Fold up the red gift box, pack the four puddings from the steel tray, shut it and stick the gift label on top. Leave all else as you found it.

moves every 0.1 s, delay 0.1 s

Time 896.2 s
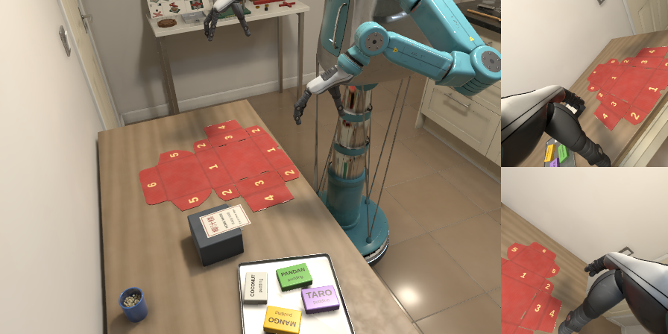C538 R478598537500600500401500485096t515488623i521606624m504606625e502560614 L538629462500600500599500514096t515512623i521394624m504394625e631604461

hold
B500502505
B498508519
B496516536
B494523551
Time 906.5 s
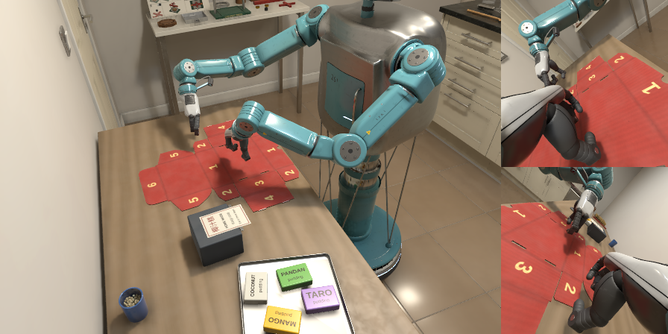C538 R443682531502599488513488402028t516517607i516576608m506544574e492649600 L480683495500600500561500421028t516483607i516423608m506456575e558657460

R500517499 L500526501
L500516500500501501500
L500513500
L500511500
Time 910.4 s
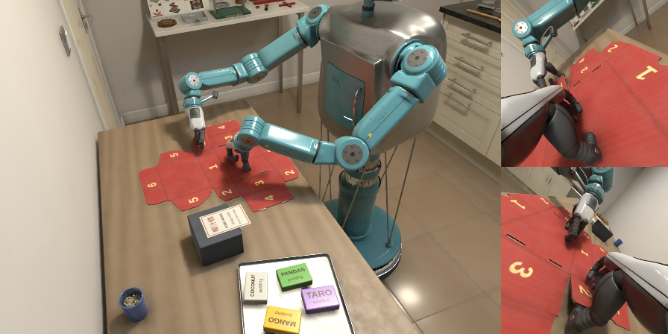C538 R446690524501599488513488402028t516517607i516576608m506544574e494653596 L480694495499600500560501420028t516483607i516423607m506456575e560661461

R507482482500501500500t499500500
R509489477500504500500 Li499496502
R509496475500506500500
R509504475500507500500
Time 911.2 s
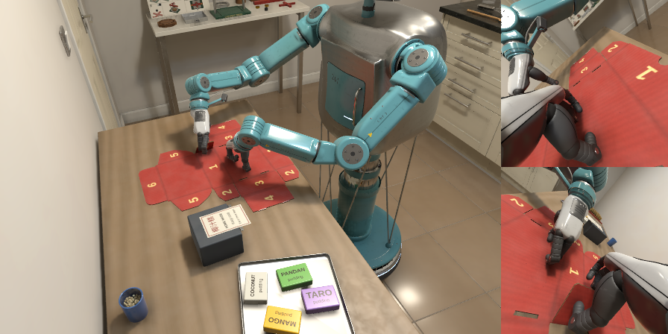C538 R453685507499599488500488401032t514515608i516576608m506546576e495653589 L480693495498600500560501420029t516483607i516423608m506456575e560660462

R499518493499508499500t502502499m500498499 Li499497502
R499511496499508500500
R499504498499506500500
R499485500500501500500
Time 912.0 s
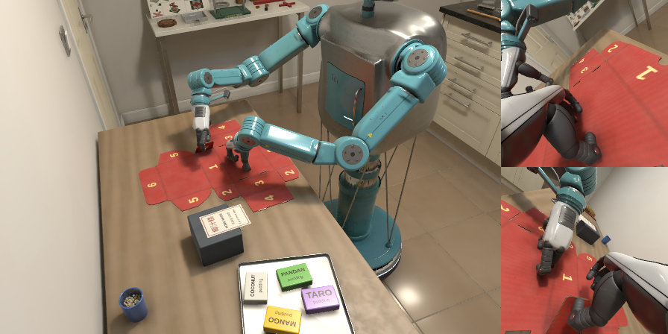C538 R453680505499599488493488401027t517518606i516577608m506543574e495653589 L480694495498600500560501420029t516483607i516423608m506456575e560661461

R496488544500489499500t499499500
R495495550500488499500
R495497550500488499500
R497500550500489500500
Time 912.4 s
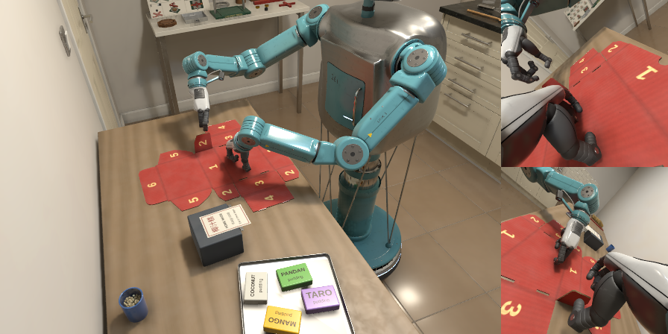C538 R453672525501599488511488401028t516517606i516577608m506543574e493650600 L480694495498600500560501420029t516483607i516423608m506456575e560661461

R499503549501490500500 Li499498502
R504511548501492499500
R508517545500494499500 Lt500501500
R510523544500495499500
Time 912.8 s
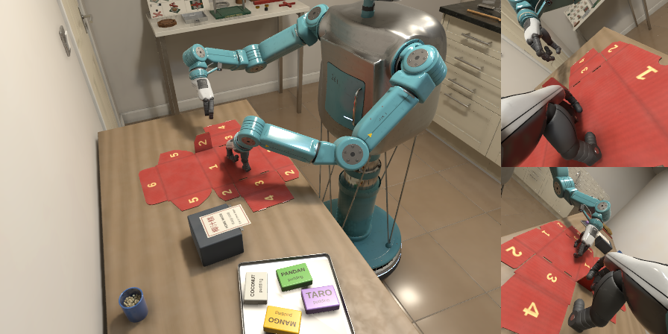C538 R454673542502599488523488403028t516517606i516577608m506543574e495651614 L480694495498600500560501420029t516483607i516423608m506456575e560661462

R509526540501495499500
R506532526
R503535512500498500500
R501525503
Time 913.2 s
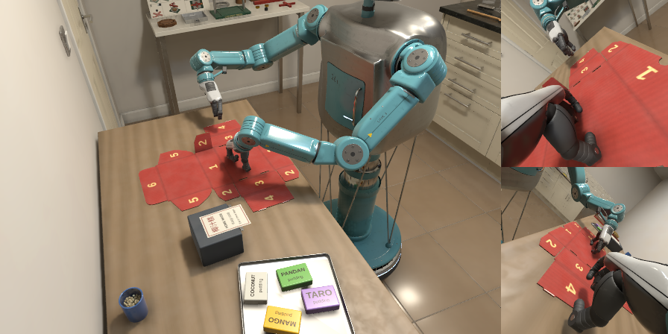C538 R459685558503599488529488405028t516517606i516577608m506543574e502654626 L480694495498600500560501420029t516483607i516423608m506456575e560661461

hold
R499502499 Li499498501
hold
hold
R499507499
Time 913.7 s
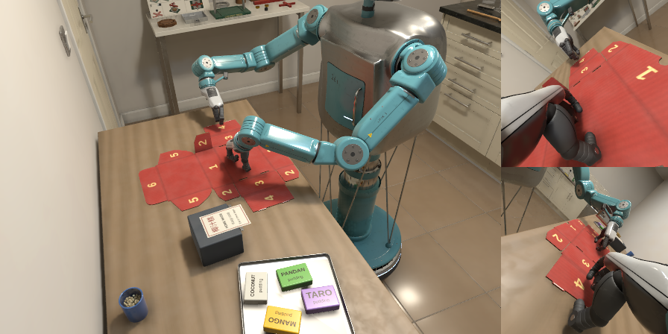C538 R459690559503599488529488405028t516517606i516577608m506543574e504656627 L480694495499600500560501420029t516483606i516423607m506456575e560661461

R499513498
R500513496
R501508495
R502504493
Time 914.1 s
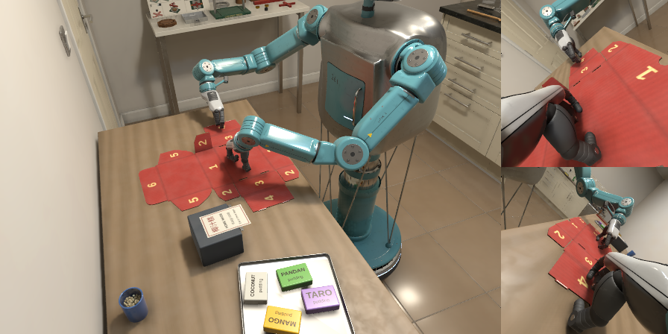C538 R460693558503599488529487405028t516517606i516577608m506543574e504658626 L480694495499600500560501420029t516483606i516423607m506456575e560661462

R503503492
R503498494
R502492496t501500500 Li499499502
R501485496500500499500t501500500 Lt500501501
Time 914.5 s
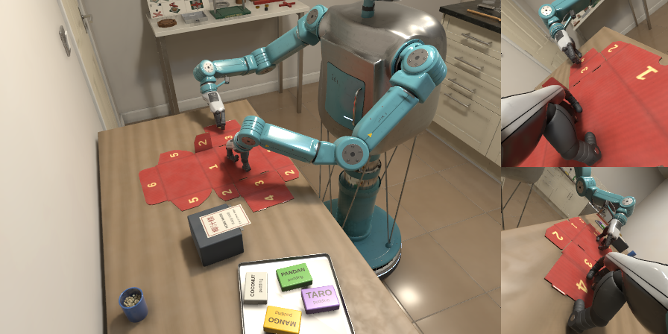C538 R461693556503599488529488405028t515517607i516577608m506543574e504658625 L480694495499600500560501420029t516483606i516423607m506456575e560661462

R502481494
R503480490 L501511499
R505481487
R507483484t501502499
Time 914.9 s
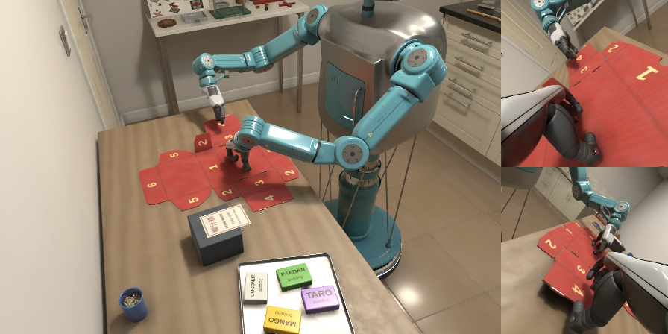C538 R461686554503599489529488405030t516515607i516577608m506543574e502656625 L480693495499600500560501420029t516484607i516423608m506456575e560661462

R506487486t501503499
R498497502
R490510520t501503499
R488524524
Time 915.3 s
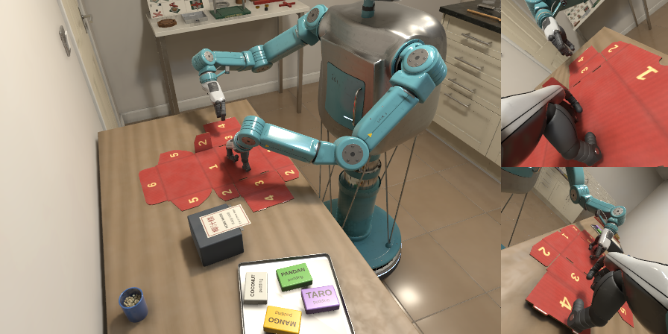C538 R462681552503599488529488405028t517517607i516577608m506543574e501655623 L480693495499600500560501420029t516483607i516423608m506456575e560661462

R491532517t499500500 Lt500501500i499499501
R497528503t499499500
R502519494
R505507486
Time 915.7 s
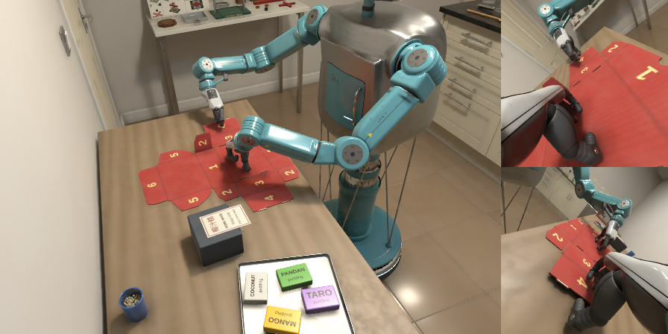C538 R460692558504599488529487405027t516518606i516577608m506543574e504657626 L480694495499600500560501420029t516483607i516423608m506456575e560661461

R507496482
R507481483 Lt501500500
R505471486
R505465486
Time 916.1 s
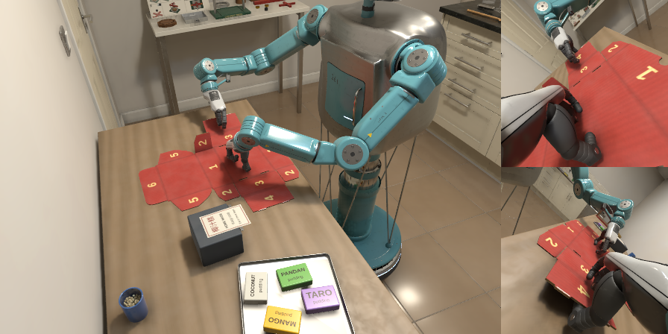C538 R463688551503599488529488405028t516517606i516577608m506543574e503658623 L480694495499600500560501420029t516483607i516423608m506456575e560661462

R507465482 Lt500501500i500499501
R510467476
R512470472
R514474468
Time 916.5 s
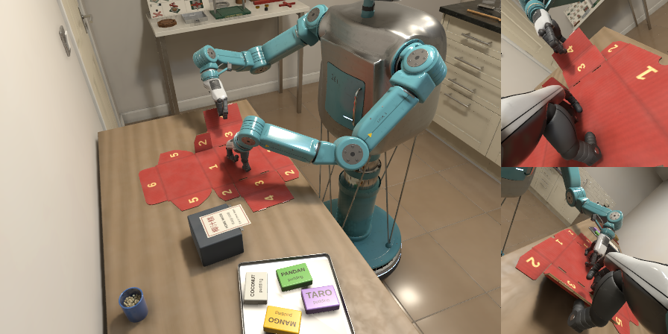C538 R466673543503599488529488405028t516517607i516577608m506543574e499655619 L480694495499600500560501420028t516483606i516423607m506456575e560661461

R514480466
R515487465
R515492466
R514497467
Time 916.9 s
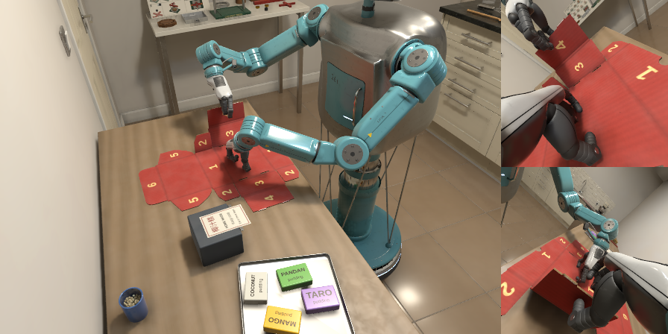C538 R472666529503599489529488405028t516517606i516577608m506543574e495653610 L480694495499600500560501420028t516483606i516423607m506456575e560660462

R513498472
R513485493500501500500 Li499500501
R514473516t500499500
R518481534500503500500
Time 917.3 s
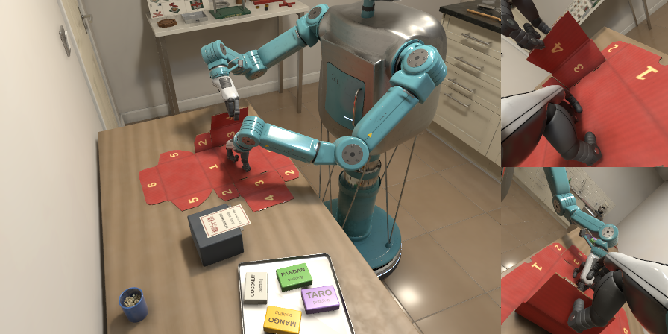C538 R478661522503599489529488405028t516517606i516577608m506543574e494652602 L480694495499600500560501420028t516483606i516423607m506456575e560661462

R524499542500504500500
R526511546500505499500
R524516544500504499500
R515527533500501499500t500501500
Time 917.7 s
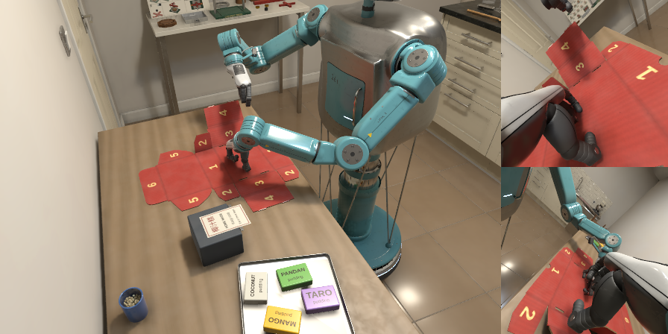C538 R488660539502599488523488403028t516516607i516577608m506543574e499654619 L480694495499600500560501420028t516483606i516423607m506456575e560661462

R506538521500498499500
R498545512501497499500
R495547509501496500500
R494547508500496500500
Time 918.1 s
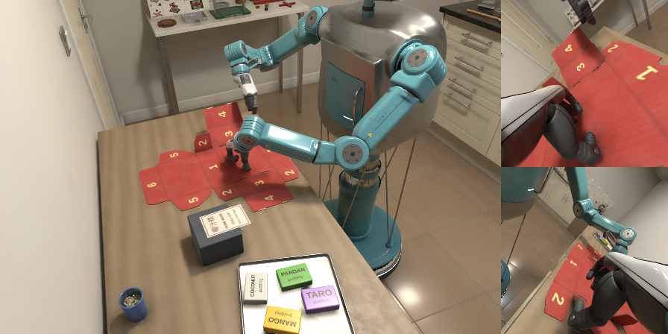C538 R491675547503599488525488404028t516517607i516577608m506543574e509659632 L480694495499600500560501420028t516483606i516423607m506456575e560661462

R495544507500496500500 Lt500500501
R496528504
R498511501
hold
